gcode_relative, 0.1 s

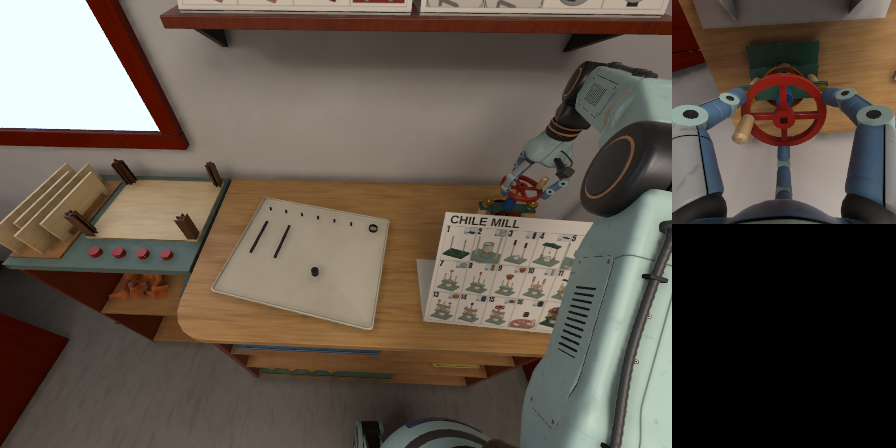R 590 -245 229, 0 -1 -100, 58 82 0, 93, tips 0 -54 147, 47 27 146, -48 27 146. Base. Camera 46 214 701, 63 3 -77, 5 -100 0

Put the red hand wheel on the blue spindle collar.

G91 G1 X0.0 Y0.0 Z0.0 A0.0 B0.0 C0.0 S78.1
